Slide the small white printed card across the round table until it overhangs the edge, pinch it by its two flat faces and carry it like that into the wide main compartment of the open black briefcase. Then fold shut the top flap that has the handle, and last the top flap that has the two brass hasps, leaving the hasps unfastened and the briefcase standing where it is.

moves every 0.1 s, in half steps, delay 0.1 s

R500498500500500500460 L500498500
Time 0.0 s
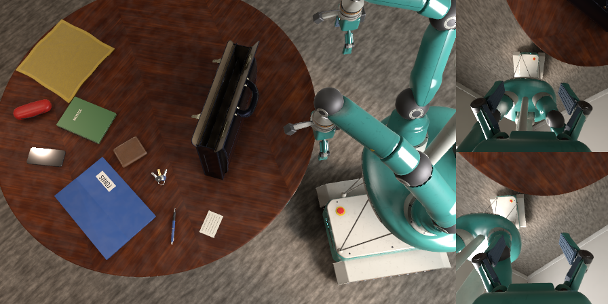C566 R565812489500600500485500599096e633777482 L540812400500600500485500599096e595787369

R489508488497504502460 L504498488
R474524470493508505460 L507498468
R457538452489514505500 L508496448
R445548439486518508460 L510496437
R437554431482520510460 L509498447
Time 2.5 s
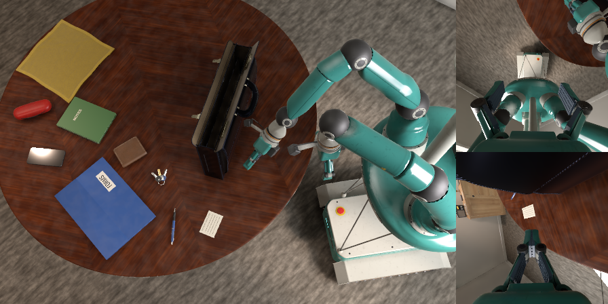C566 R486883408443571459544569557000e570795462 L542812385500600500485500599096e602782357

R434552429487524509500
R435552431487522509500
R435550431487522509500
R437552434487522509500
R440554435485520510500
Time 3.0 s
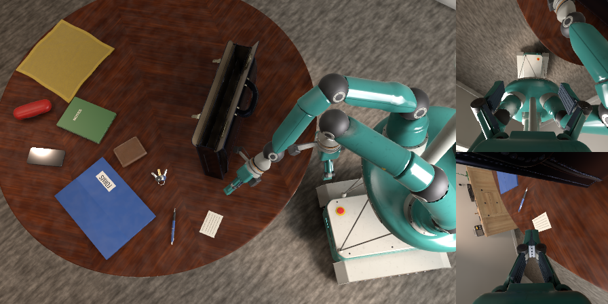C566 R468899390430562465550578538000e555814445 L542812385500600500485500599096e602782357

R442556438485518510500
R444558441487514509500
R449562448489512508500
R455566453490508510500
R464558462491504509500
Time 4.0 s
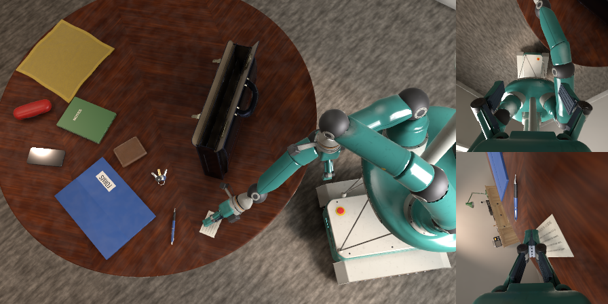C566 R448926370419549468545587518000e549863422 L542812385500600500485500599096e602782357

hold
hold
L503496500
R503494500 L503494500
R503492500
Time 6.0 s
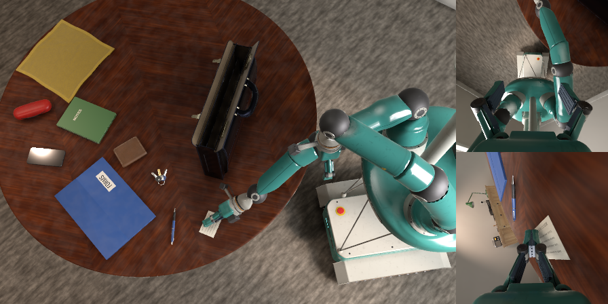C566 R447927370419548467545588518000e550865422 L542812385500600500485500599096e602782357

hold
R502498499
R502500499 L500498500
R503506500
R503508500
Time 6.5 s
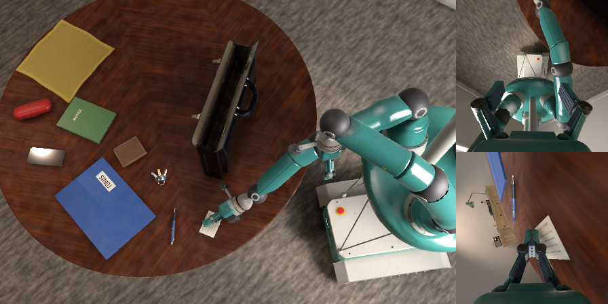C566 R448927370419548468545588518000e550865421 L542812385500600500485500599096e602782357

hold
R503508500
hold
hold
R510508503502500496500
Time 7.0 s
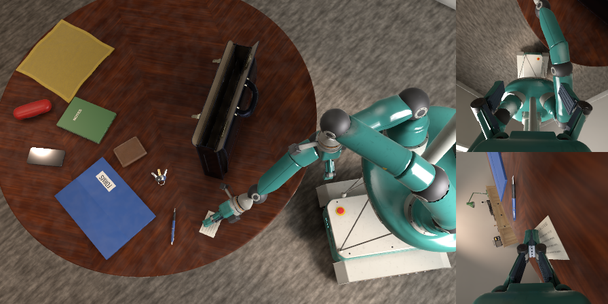C566 R448927370418548467544588517000e550866421 L543812385500600500485500599096e602782357

R521508505504502495500
R541508510506506491500
R562508515506508488500
R580508520506510488500
R588508521508510490500
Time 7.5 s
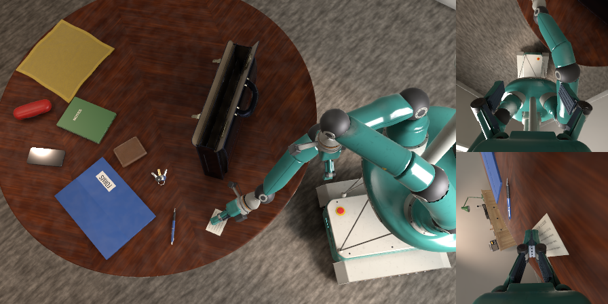C566 R457927373420553473550585518000e549854423 L542812385500600500485500599096e602782357

R591508522506508491500
R591508522504508492500
R592510523504508492500
R590510525503506493500
R592510523503504493500
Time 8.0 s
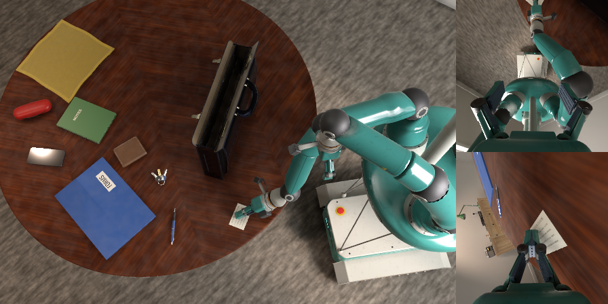C566 R480927378421558481555582516000e551837424 L542812385500600500485500599096e602782357

R592510523503504493500
R591510522501504494500
R591510522500502493500
R589508523
R581508522500500493500
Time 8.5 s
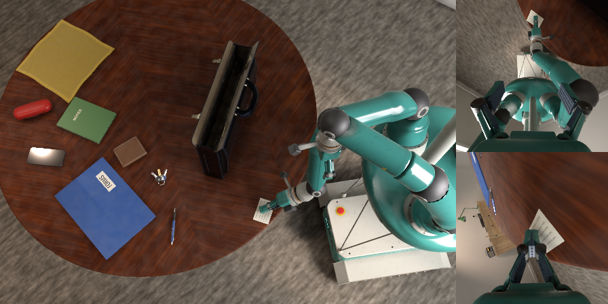C566 R503927383421559483557581514000e554828422 L542812385500600500485500599096e602782357

R560508516500502493500
R541510510
R525508507501500494500
hold
hold
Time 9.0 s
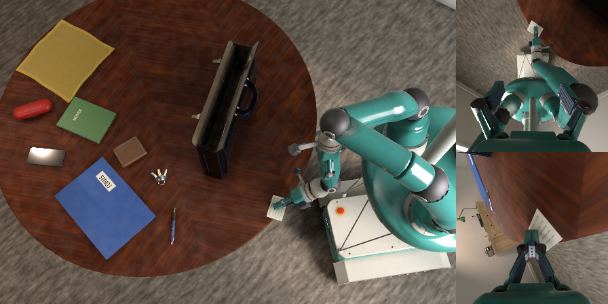C566 R514927386422560482559580513000e556824421 L542812385500600500485500599096e602782357

hold
hold
R503482500500500500510
R503458498498498504509
R506460488494494516500
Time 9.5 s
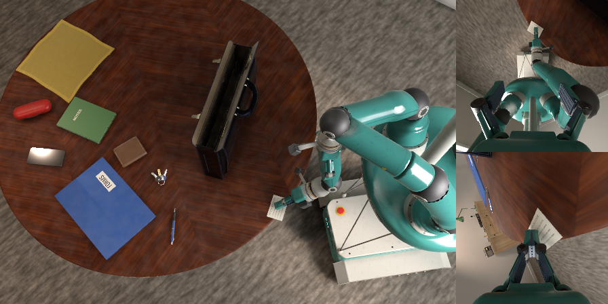C566 R515925386422560482558580513000e557823421 L542812385500600500485500599096e602782357

R518480480490490527500
R524496476487488531500
R523498474489486532500
R524498476489486532500
R524498476489488532500
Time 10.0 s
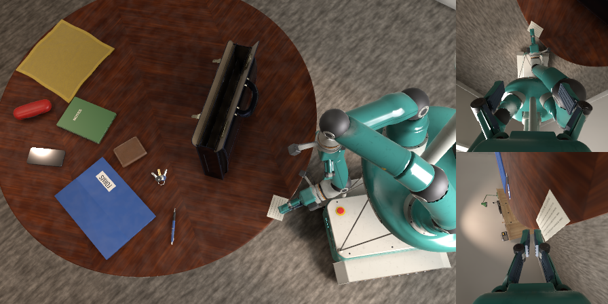C566 R520921380412537469535593511008e556829416 L542812385500600500485500599096e602782357

R524498476489488532500
R524502476487486531518
R520518479487488531500
R516536484488490528500
R507542493493492517500
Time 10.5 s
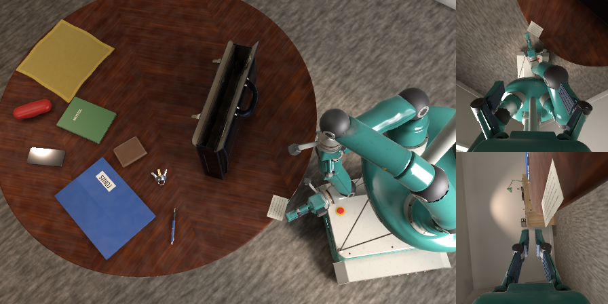C566 R525924374410507457506600502017e554850411 L542812385500600500485500599096e602782357

R500538500497496510500
R500522503
hold
hold
hold
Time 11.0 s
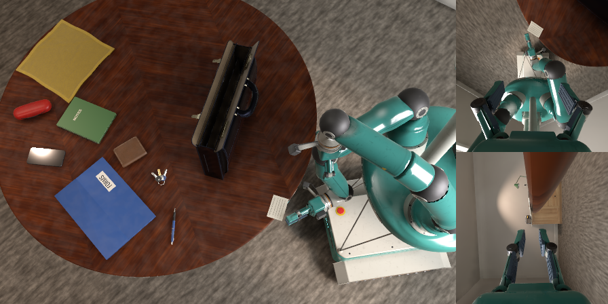C566 R526931373411500454499600500026e553865414 L542812385500600500485500599096e602782357

R487498502500500500496
R472498502
R468496503
R469496505500500497500
R476496504
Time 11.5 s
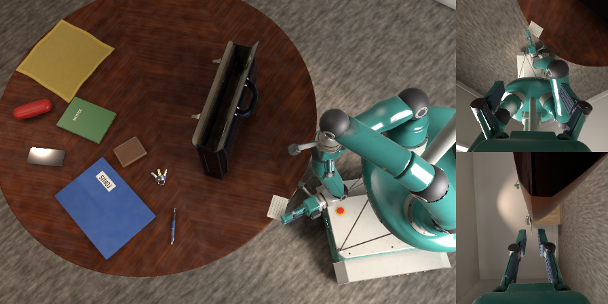C566 R520931374411500454500600500022e552864417 L542812385500600500485500599096e602782357

R485498503
R494498502
hold
hold
R500498500500500500478
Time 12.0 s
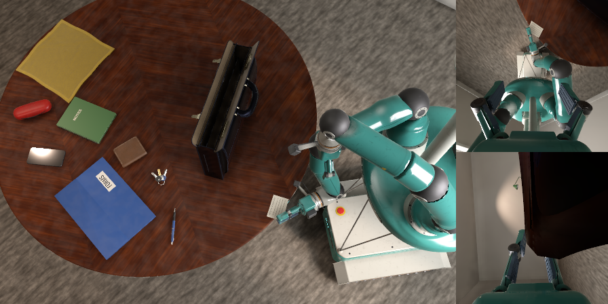C566 R517931375411501454501600500022e550863419 L542812385500600500485500599096e602782357

hold
hold
hold
hold
hold
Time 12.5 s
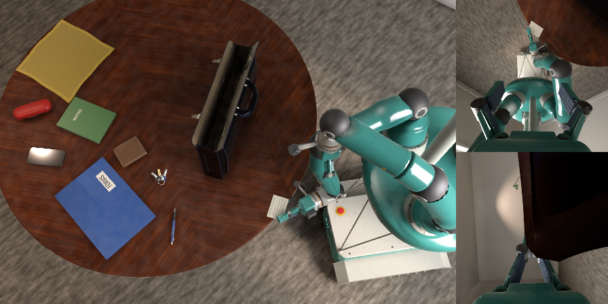C566 R517931375411501455501600500000e550863420 L542812385500600500485500599096e602782357

hold
hold
hold
hold
hold
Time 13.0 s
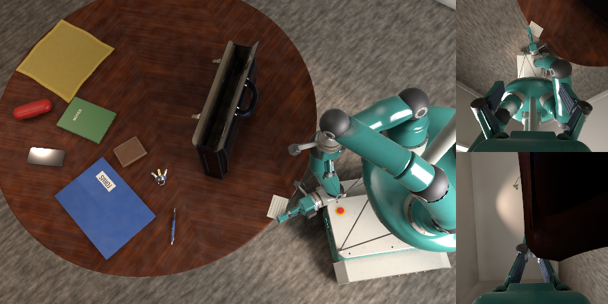C566 R517931375411501455501600500000e550863420 L542812385500600500485500599096e602782357

hold
R502498499
hold
hold
hold
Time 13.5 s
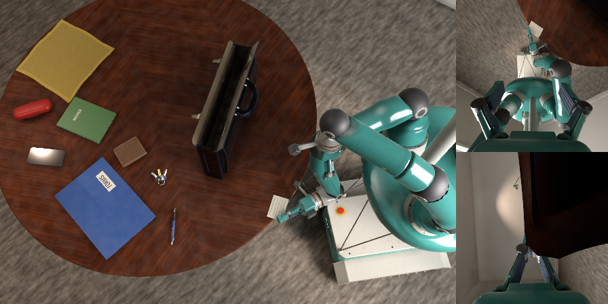C566 R517931375411501455501600500000e551863419 L542812385500600500485500599096e602782357

R503494500 L501492502
R503480500e500484503 L501480502e500482500
R500462500e500468503 L503464500e502464499
R500452500e498458501 L503452500e500458500
R500454500e498458501 L502452499e498460501
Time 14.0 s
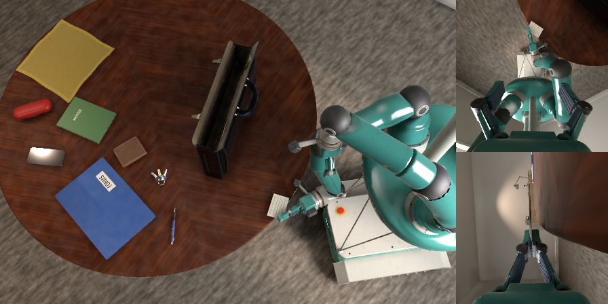C566 R517926375411501454501600500000e551859419 L542806385500600500485500599096e602778357

R500460500e500464503 L500460500e502458499
R500476500e500480503 L500476500e502468496
hold
hold
hold
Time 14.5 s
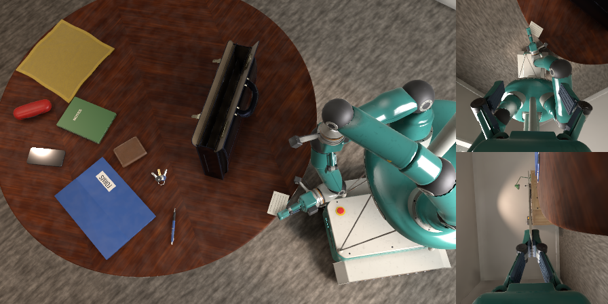C566 R517919375411501454501600500000e551851419 L542800385500600500485500599096e602770357

hold
hold
R504464499
R506432501
R501410509499502496500
R498398521500502493500
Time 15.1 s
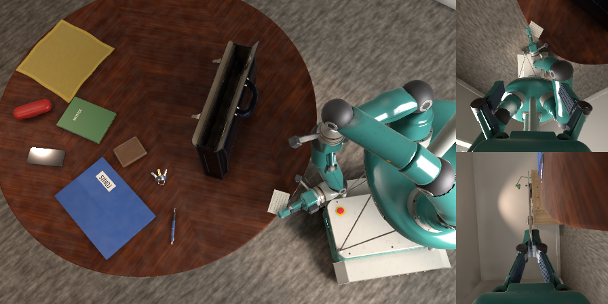C566 R517912375411501454501600500000e550844419 L542800385500600500485500599096e602770357

R491396533500500490500
R485400542500498490500
R483404549499498488500
R482406554498498487500
R481406557500496486500
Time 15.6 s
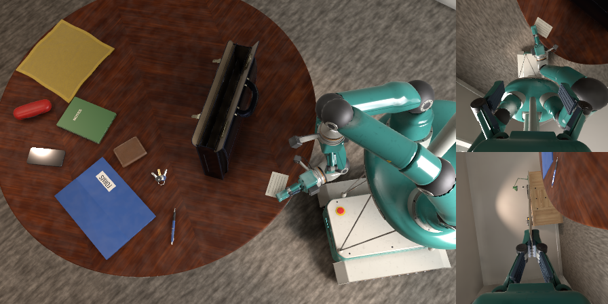C566 R515886384412510454511599500000e553812431 L542800385500600500485500599096e602770357

R480408558499498484500
R480408558499498484500
R480408555500498483500
R480410558501500480500
R479410561500502478500
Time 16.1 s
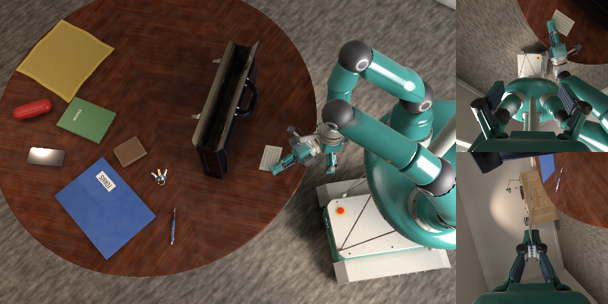C566 R509861400415522452526597499000e570783456 L542800385500600500485500599096e602770357

R479412564501504477500
R478416567502506474500
R476422570504508471500
R474428574505510469500
R473436580507514468500
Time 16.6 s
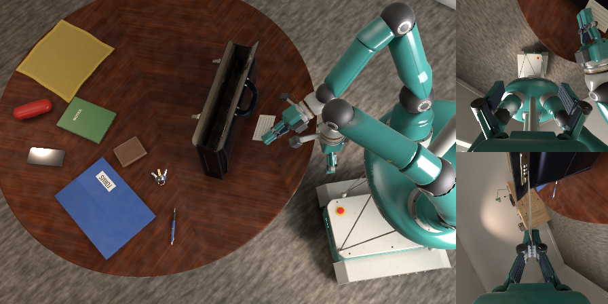C566 R503838418420541456547588498000e597768473 L542800385500600500485500599096e602770357

R472444583507518468500
R474454584507518468500
R473466587509520467500
R474480584510520469500
R472492583513520469500
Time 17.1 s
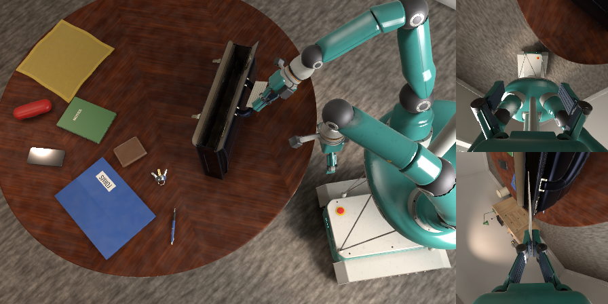C566 R496824440431566470570571493000e603767477 L542800385500600500485500599096e602770357

R474502582513520469500
R474512582511522470500
R474518582511522470500
R474520582513520469500
R472520583514520471500
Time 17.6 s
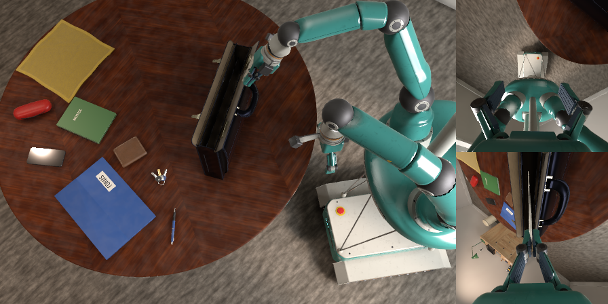C566 R489825463449585489586549484000e590772476 L542800385500600500485500599096e602770357

R474520582514518471500
R477516575512516472500
R480514563510514476500
R487508541507510485500
R495502521503504493500
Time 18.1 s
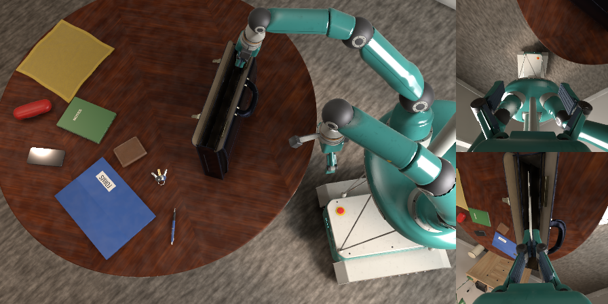C566 R482831484473596505593527473000e568788474 L542800385500600500485500599096e602770357

hold
hold
hold
hold
hold
L503498500
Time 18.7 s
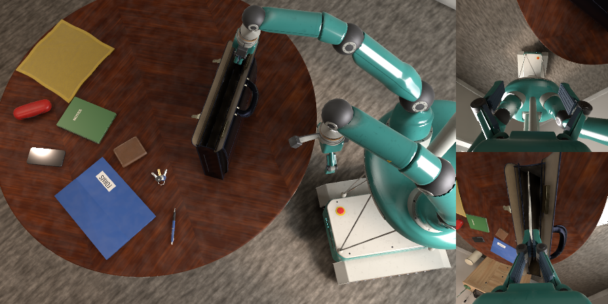C566 R482831486476597506593524472000e565792474 L542800385500600500485500599096e602770357

hold
R501496502
R500496500502500499500
hold
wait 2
R495522503499502498500
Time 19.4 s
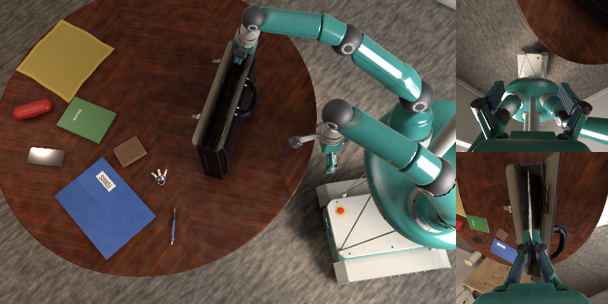C566 R481831486477597507593524472000e564792474 L542800385500600500485500599096e602770357

R487548506498502497500
R481566508498500494500
R480570507497500492500
R483570504497500492500
R486566505498500494500
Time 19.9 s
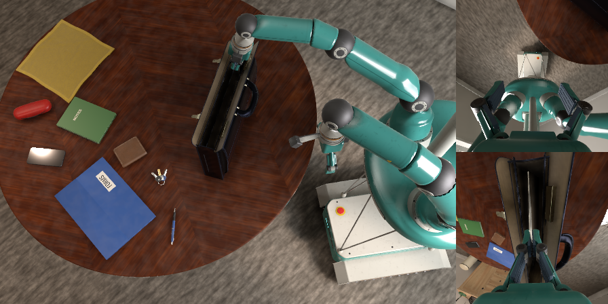C566 R478845488481598505594519471000e559800474 L542800385500600500485500599096e602770357

R491558504498500494500
R493552505
R494544502
R496534501500500500500
R497524502
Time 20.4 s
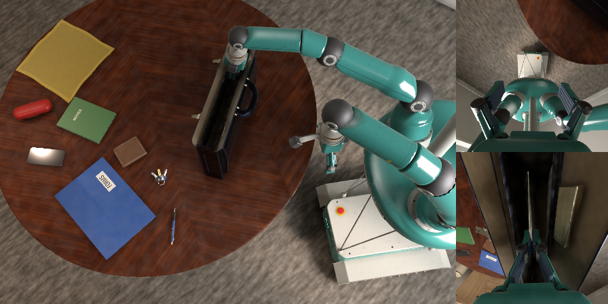C566 R475861489486599504594514471000e554809475 L542800385500600500485500599096e602770357

R498518501500500500510
R500510500500500500503
hold
hold
hold
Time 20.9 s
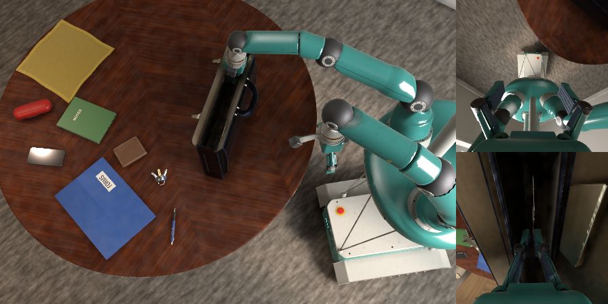C566 R474866489486599504595514471008e553811475 L542800385500600500485500599096e602770357

hold
hold
hold
R504468499 L497502502496500505460
R509438499 L492510506491500511460
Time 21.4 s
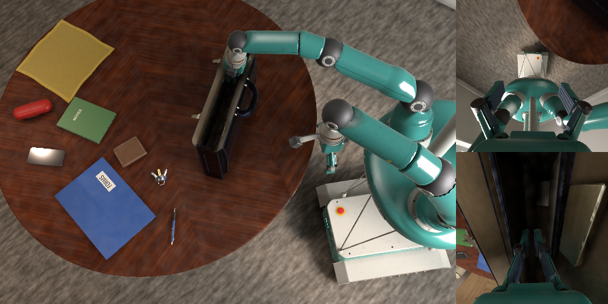C566 R474866489486599504595514471008e553811475 L542800385500600500485500599096e602770357

R513420498502500503500 L486518508487500519460
R518416497503500508492 L479526512484498526500
R522408504504500512500 L476530514483498531460
R529410517505500514500 L475528513484498533460
R542430529504500517500 L475526513490498534460
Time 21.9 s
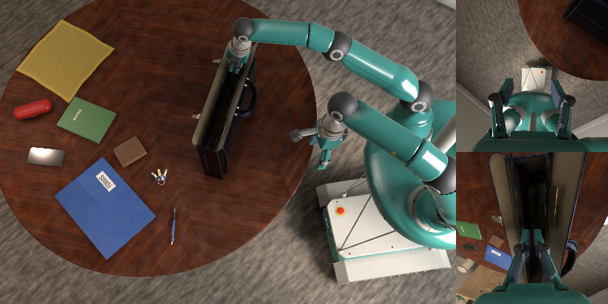C566 R478846489481598506594520471008e559800475 L537806388481597488483509598061e607767357

R556454539504500517500 L474528516492498535460
R572476550504500517500 L475528517498500536468
R582492555503500515500 L473530517502502535500
R582506555505498514500 L473532517508502536500
R573516549504498512500 L471536518512504535500
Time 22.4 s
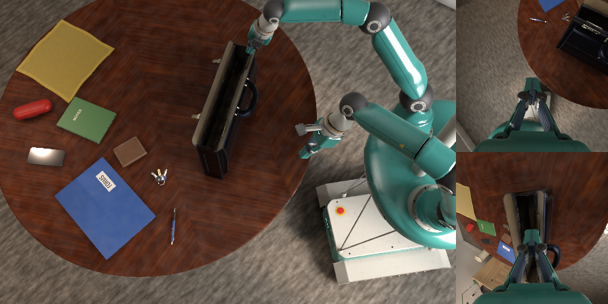C566 R494835500466593510589536472000e585778483 L529815392451586483480508598000e613765355

R543536533503500508500 L468538520517508532500
R510552518 L462542522521510527500
R493556507500500500500 L455550527526512523500
R489546505 L452558529528514519500
R486516505 L451566534528516512500
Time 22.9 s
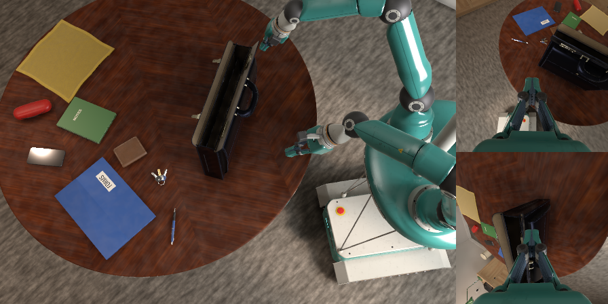C566 R503846508460591512587542474000e595774487 L520827398429570501487486598000e613765352

R480488507 L446572535525516507500
R473476507 L442578536518512505500
R470478506 L442578536514510502500
R469480507 L441574534508506504500
R467484509 L441568531503502505500
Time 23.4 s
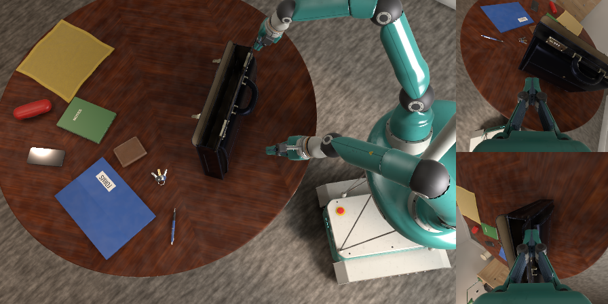C566 R497845510460591512587542473000e590777487 L506847409426563523501466594000e597773356

R465492510 L440562530501498509500
R466498511 L441556527502496513500
R470504509 L442548526503496515500
R474508508 L444538522503498515500
R479512508 L447530518503498515500
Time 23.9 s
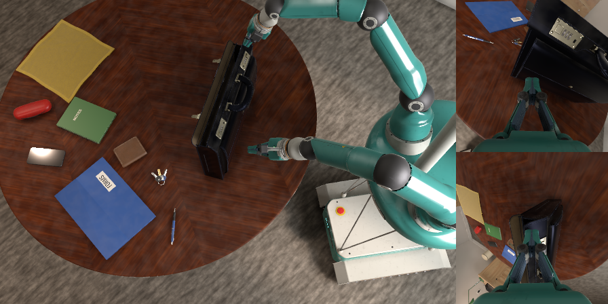C566 R488844513460591512587542474000e581783488 L491865417422557525504464593000e580788367

R480514507 L448524517504498512500
R482516505 L451518514
R483516507 L456510511
R486516505 L470504506
R491514504 L485500503
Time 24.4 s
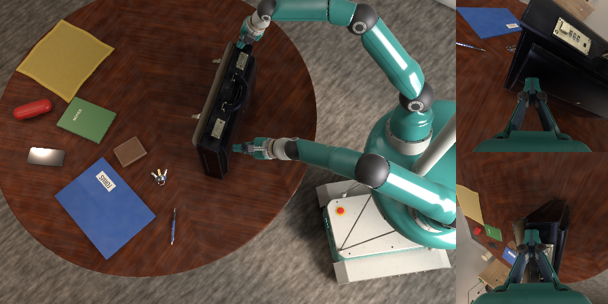C566 R482849514460591512587542474000e575788488 L477872422418551525506463593000e572800372

R497508502 L494498502500500503500
hold
hold
hold
R490474500501500502500
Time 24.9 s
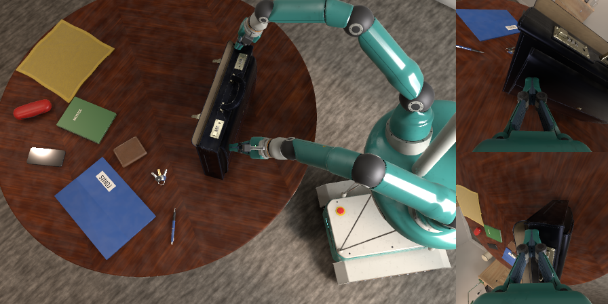C566 R481851515460591512587542474000e573790489 L475873423417550525506463593000e571802373

R474452501501500504500
R450460501503500508500
R431482502503500508500
R433512503502500506500 L500498500
R448534502501500504500
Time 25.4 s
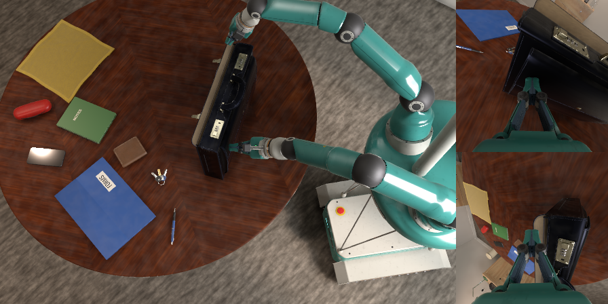C566 R471844515456589514585546474000e565798486 L475873423417550525506463593000e571802373

R471538503
R488532504
R503512500
R515494497
R523482494
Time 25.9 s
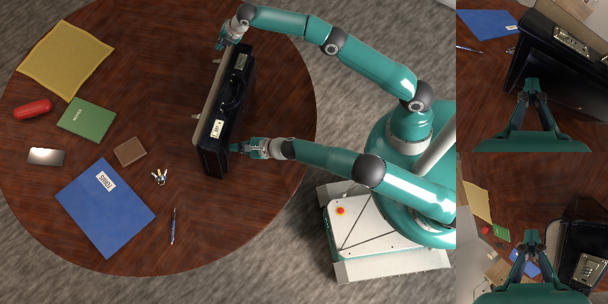C566 R464853516454588514584548474000e558809485 L475873423417550525506463593000e571802373

R526480492
R526480492
R529482492
R529490492500500500500
R527496493
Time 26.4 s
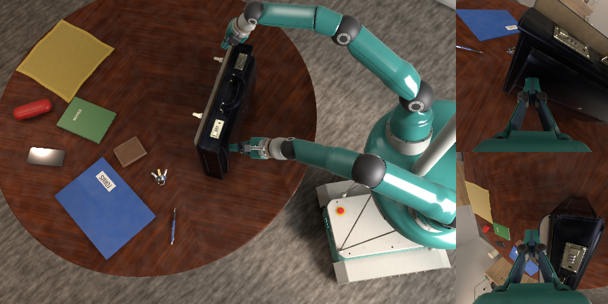C566 R470848514454588514584548474000e566797486 L475873423417550525506463593000e571802373

R524500493
R523502494
R523502494
R525504494
R524508496
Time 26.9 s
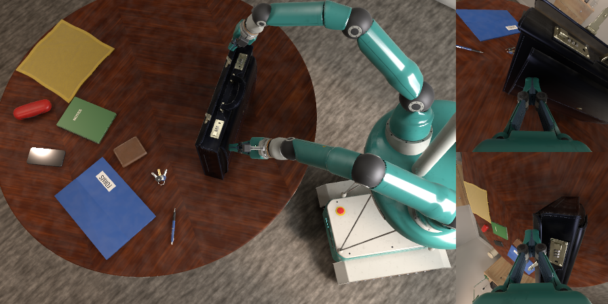C566 R476849512454587514584549474000e573790487 L475873423417550525506463593000e571802373

R518510495
R510506498
R504500499
hold
hold
